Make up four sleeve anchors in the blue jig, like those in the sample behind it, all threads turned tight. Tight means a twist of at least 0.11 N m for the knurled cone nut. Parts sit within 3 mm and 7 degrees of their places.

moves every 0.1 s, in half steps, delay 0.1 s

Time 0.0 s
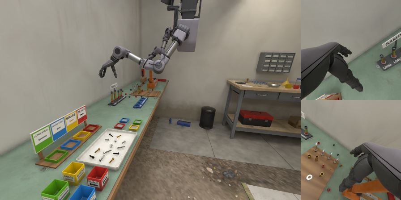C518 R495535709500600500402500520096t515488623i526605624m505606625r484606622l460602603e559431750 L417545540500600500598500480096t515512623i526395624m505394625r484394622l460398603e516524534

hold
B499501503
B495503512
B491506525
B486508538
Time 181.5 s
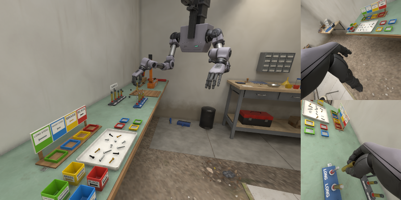C518 R472567563500600500419500441010t515534624i522560625m505560625r488543556l472540551e549525634 L598545471500600500566500575096t515512623i526395624m505394625r484394622l460398603e653524554

R500524500498498499500
R499514502
hold
hold
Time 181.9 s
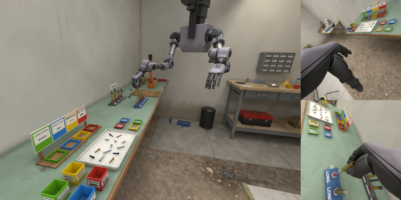C518 R472571560500600500422500438010t515534624i522560625m505560625r488543556l472540551e547524633 L598545471500600500566500575096t515512623i526395624m505394625r484394622l460398603e653524554

hold
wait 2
R502512501503500503500
R502522501505500504500
R502528501
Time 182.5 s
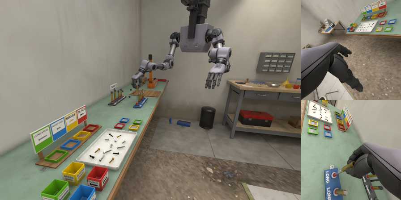C518 R472572561499600501421500438010t515534624i522560625m505560625r488543556l472540551e548524633 L598545471500600500566500575096t515512623i526395624m505394625r484394622l460398603e653524554

R500530500502500501500
R500544500
R500560500
R500568500
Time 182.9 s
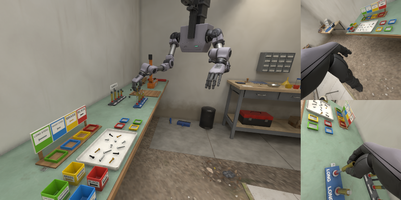C518 R472580561499600503421501438010t515534624i522560625m505560625r488543556l472540551e547524633 L598545471500600500566500575096t515512623i526395624m505394625r484394622l460398603e653524554

R500570500
R500552500t501510497m500495498
R499532502
R498514499
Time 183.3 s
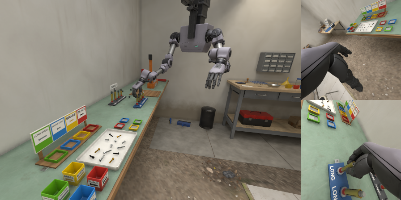C518 R472594561499600503421501438010t515534624i522560625m505560625r488543556l472540551e543521632 L598545471500600500566500575096t515512623i526395624m505394625r484394622l460398603e653524554

R500504500
hold
hold
Rt500508498i500496499m500496498
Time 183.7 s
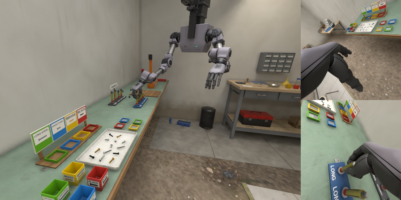C518 R472595561499600503421501438010t515534624i522560625m505560625r488543556l472540551e543521631 L598545471500600500566500575096t515512623i526395624m505394625r484394622l460398603e653524554

R500498500t500503499i500499499m500499499
R500496500t500499500i500501500m500501500
R500494500
R500482500t500499500i500501500m500501500
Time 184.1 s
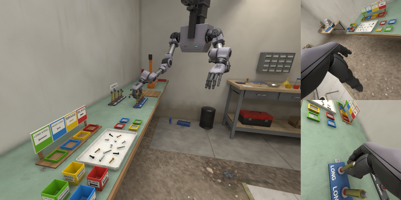C518 R472595561499600503421501438012t515533624i522561625m505561625r488543556l472540551e543521631 L598545471500600500566500575096t515512623i526395624m505394625r484394622l460398603e653524554

R500468500i500501500m500501500
R500448500t500497500i500503500m500503500
R499432504t500493500i501506500m500506500r500499503l500499502
R493430525500510500500t500490500i501509500m500509500r500498506l500499504
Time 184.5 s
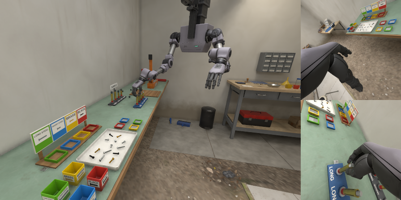C518 R472588561499600502421500438016t515532624i522563625m505563625r488543556l472540551e545523633 L598545471500600500566500575096t515512623i526395624m505394625r484394622l460398603e653524554

R486442552500520500500r500498508l500499504
R478474588500526500500t500495500l500499505
R472504613500530500500i500502500m500502500r500500504l500499504
R472520626501532498500l500499504
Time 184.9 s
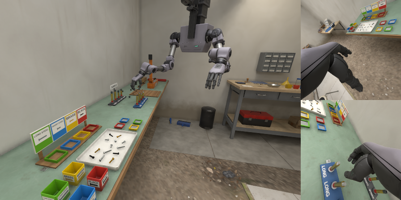C518 R469577571499600502414500448034t515522624i523571625m505571625r489540563l473539555e549528639 L598545471500600500566500575096t515512623i526395624m505394625r484394622l460398603e653524554

R472522626501532498500r500500502
R470522623500530500500
R470522625500532500500
R469522627500532500500
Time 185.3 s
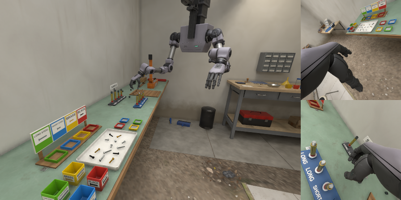C518 R463581598500600502405500470036t515521624i523572625m505572625r489540566l473538559e549536657 L598545471500600500566500575096t515512623i526395624m505394625r484394622l460398603e653524554

R470520623502530501500
R471520621500530500500
R470520625500532500500
R469520627500532500500
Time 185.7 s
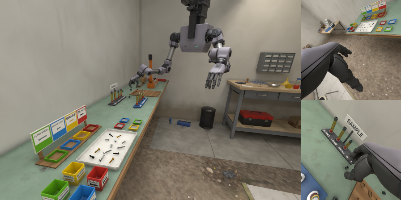C518 R457586625500600501400500493036t515521624i523572625m505572625r489540566l473538559e546539677 L598545471500600500566500575096t515512623i526395624m505394625r484394622l460398603e653524554

R470520623500532500500
R471520621500530500500
R470520623502530501500
R472520624502532501500
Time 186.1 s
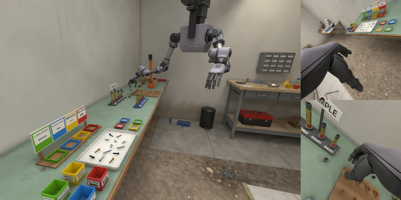C518 R450590653501600500401501517036t515521624i523572625m505572625r489540566l473538559e541536697 L598545471500600500566500575096t515512623i526395624m505394625r484394622l460398603e653524554

R472520626500532500500
R472520626500530500500
R470520625500532500500
R470520623500532500500
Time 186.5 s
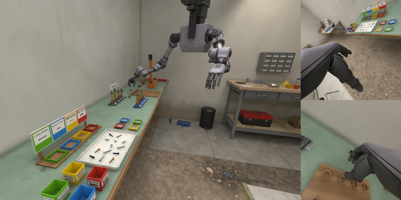C518 R444594680501600500408501539036t515521624i523572625m505572625r489540566l473538559e536529713 L598545471500600500566500575096t515512623i526395624m505394625r484394622l460398603e653524554

R472520619501530503500
R476528608501528503500
R481538586500524500500
R488538547500518500500
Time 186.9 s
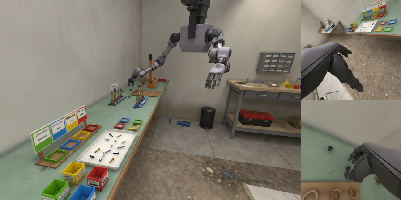C518 R438600705500600500419500559036t515521624i523572625m505572625r489540566l473538559e531523720 L598545471500600500566500575096t515512623i526395624m505394625r484394622l460398603e653524554

R496534518502512501500
R502524501
R501512498
R498504499
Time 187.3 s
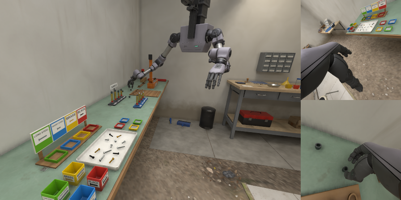C518 R437607712500600500425500566036t515521624i523572625m505572625r489540566l473538559e528525714 L598545471500600500566500575096t515512623i526395624m505394625r484394622l460398603e653524554

hold
hold
R503512499500502500500t500502500i500499500m500499500
R503524499t500505500i500496500m500495500
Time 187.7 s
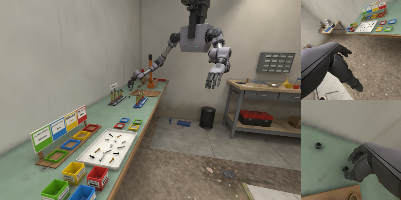C518 R436607712500600500425500566036t515521624i523572625m505572625r489540566l473538559e528525713 L598545471500600500566500575096t515512623i526395624m505394625r484394622l460398603e653524554

R501528496t500508500i499492500m500492500
R501526498t500510500i499490500m500490500
R500516500t500501500i500500501m500499500
Rt501505498i500498499m500498499r500500499l500500499
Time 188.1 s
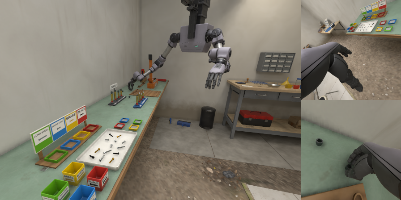C518 R437613712500600500426500567021t515529624i522565625m505565625r489540566l473538559e527527708 L598545471500600500566500575096t515512623i526395624m505394625r484394622l460398603e653524554

Rt501511497i500495498m500495498r500500497l500500497
Rt501514496i499492498m500492498
Rt500495502i500502501m500502501r500500501l500500502
Rt500499500i500501500m500501500r500500502l500500502
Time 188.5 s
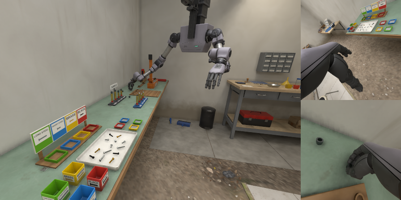C518 R437613712500600500426500567012t515535623i522562624m505562624r489540564l473538557e527527707 L598545471500600500566500575096t515512623i526395624m505394625r484394622l460398603e653524554

Rt501505498i500498499m500497499r500500499l500500499
R500492500t501513496i499494498m500493498r500500497
R500484500t501511497
R499482502t501509498i500494499r500500497l500500498
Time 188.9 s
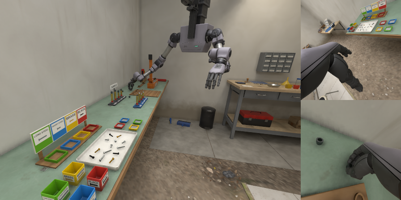C518 R437613711500600500426500567012t515535623i522562624m505562624r489540563l473538557e528527708 L598545471500600500566500575096t515512623i526395624m505394625r484394622l460398603e653524554

R500484500r500500497l500500498
R500488500t501510497m500494498l500500498
Rr500501497l500501498
hold
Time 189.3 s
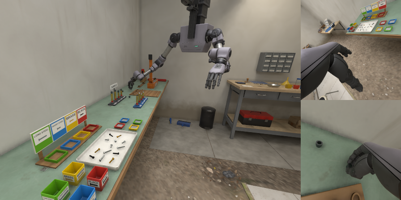C518 R437609712500600500426500567011t515535623i522562625m505561625r489540560l473538555e528526711 L598545471500600500566500575096t515512623i526395624m505394625r484394622l460398603e653524554

Rt501511497i500494499r500501497l500501498
hold
R500492500e500490500 L500490500e500490500
R500474500i500494498r500501499l500501499e500474500 L500474500e500474500
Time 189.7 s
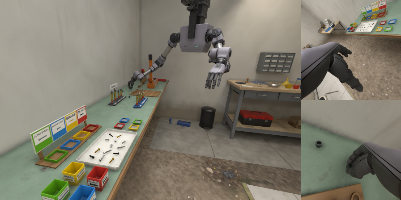C518 R437609712500600500426500567011t515535623i522562625m505561625r488542557l473539552e528526711 L598545471500600500566500575096t515512623i526395624m505394625r484394622l460398603e653524554

R498458499e501460503 L500458500e500460500
R498448499e501454509 L500450500e499456497
R500452500e501456509 L500450500e499456497
R502458501e501458504 L500456500e499458497
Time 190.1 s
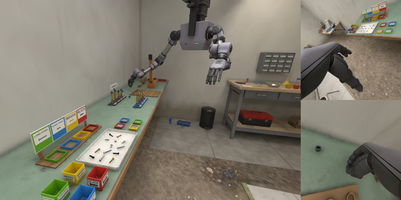C518 R437601711500600500425500567011t515535624i522561625m505561625r488543556l472540551e528519712 L598537471500600500566500575096t515512623i526395624m505394625r484394622l460398603e653516554

R500460500e500460500 L500460500e500460500
R500466500e500462494 L500468500e499462502
R500482500e498472487 L500482500e501470504
hold
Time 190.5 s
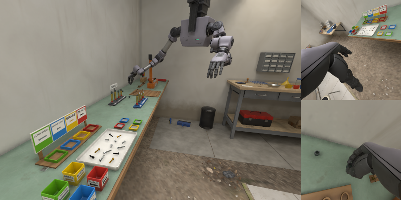C518 R437592712500600500426500567011t515535624i522561625m505561625r488543556l472540551e528510712 L598528471500600500566500575096t515512623i526395624m505394625r484394622l460398603e653508554

hold
hold
hold
hold
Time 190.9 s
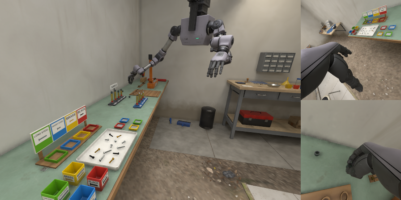C518 R437592712500600500426500567011t515535624i522561625m505561625r488543556l472540551e528508711 L598527471500600500566500575096t515512623i526395624m505394625r484394622l460398603e653506554

B504502500
B514508500
L499498497 B528517500
B539524500
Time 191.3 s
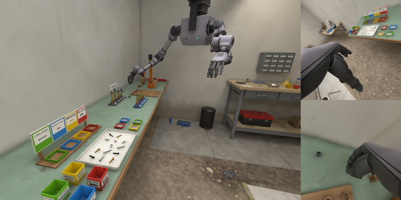C518 R436592708500600500426500567011t515535624i522561625m505561625r488543556l472540551e528508709 L597528467500600500566500575096t515512623i526395624m505394625r484394622l460398603e653506551

B546528501
B548529501
B545527500
B539523500
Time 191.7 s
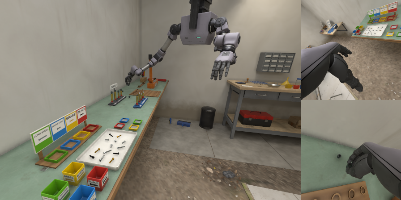C518 R432592684500600500425500567011t515535624i522561625m505561625r488543556l472540551e524508687 L593527444500600500566500575096t515512623i526395624m505394625r484394622l460398603e649506530

R499498502 B526515500
R501498509500500500500 B513507500
hold
R501500504
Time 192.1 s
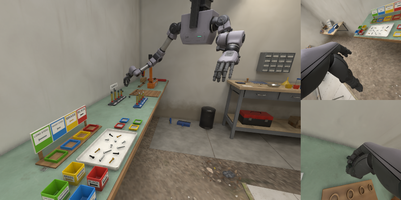C518 R429592673500600500425500567011t515535624i522561625m505561625r488543556l472540551e521508673 L591527432500600500566500575096t515512623i526395624m505394625r484394622l460398603e646506516

R500500500
hold
hold
hold
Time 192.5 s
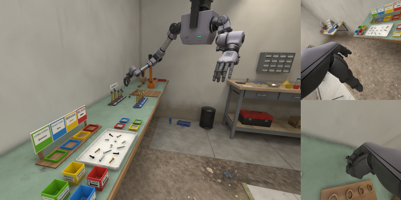C518 R429592674500600500425500567011t515535624i522561625m505561625r488543556l472540551e521508674 L591527433500600500566500575096t515512623i526395624m505394625r484394622l460398603e646506517

R502492501500494500500
R503484499500484500500
R507474498500470500500
R510468491500456500500
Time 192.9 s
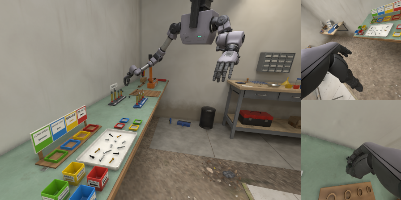C518 R430589673500600500420500560011t515535624i522561625m505561625r488543556l472540551e522507677 L591527433500600500566500575096t515512623i526395624m505394625r484394622l460398603e646506516

R520472479500444500500
R527478469498438499500
R533486465498436499500
R534494463500436500500
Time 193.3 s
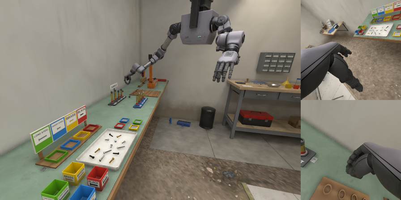C518 R435584668500600500402500522011t515535624i522561625m505561625r488543556l472540551e527501691 L591527433500600500566500575096t515512623i526395624m505394625r484394622l460398603e646506516

R537496460498434499500
R536496462498434499500
R534496463498434499500
R535498461498436499500
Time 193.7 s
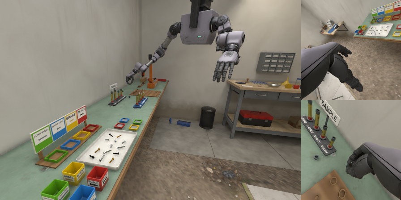C518 R442583660500600500404500473011t515535624i522561625m505561625r488543556l472540551e529496699 L591527433500600500566500575096t515512623i526395624m505394625r484394622l460398603e646506516

R535496461500436500500
R535496461500434500500
R534496463498436499500
R535496461498434499500
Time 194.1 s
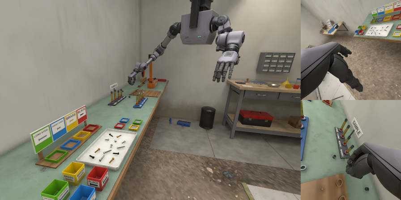C518 R450582652500600500427500432011t515535624i522561625m505561625r488543556l472540551e527491703 L591527433500600500566500575096t515512623i526395624m505394625r484394622l460398603e646506516

R535494459501434498500
R536494457501434498500
R535494459499434497500
R535494459499434497500
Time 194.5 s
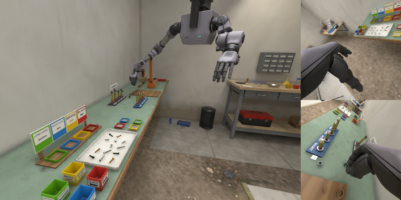C518 R458582643499600501467500405011t515535624i522561625m505561625r488543556l472540551e521487702 L591527433500600500566500575096t515512623i526395624m505394625r484394622l460398603e646506516

R535496459499434497500
R535496459499434497500
R535496461500436500500
R535496461500436500500
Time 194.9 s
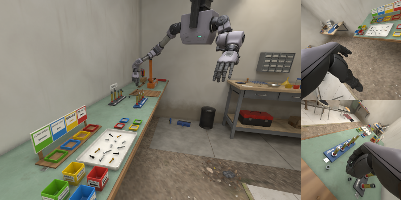C518 R465581635499600500515500401011t515535624i522561625m505561625r488543556l472540551e518491697 L591527433500600500566500575096t515512623i526395624m505394625r484394622l460398603e646506516

R537496460501434498500
R535496459501434498500
R535496459501434498500
R535498461501436498500
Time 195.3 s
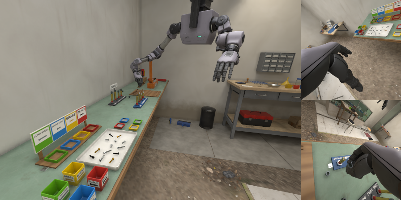C518 R472580627499600499556500417011t515535624i522561625m505561625r488543556l472540551e518500686 L591527433500600500566500575096t515512623i526395624m505394625r484394622l460398603e646506517

R535502461503436499500
R534506463502436501500
R525518471502442501500
R518528479503446499500
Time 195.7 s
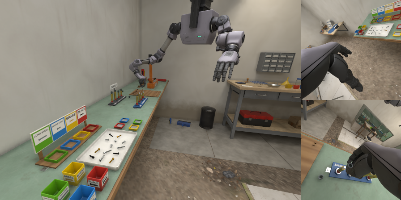C518 R480581618499600499590500457011t515535624i522561625m505561625r488543556l472540551e521509670 L591527433500600500566500575096t515512623i526395624m505394625r484394622l460398603e646506516

R511526487501460498500
R504518495501474498500
R502514501502486501500
R501508498502494501500
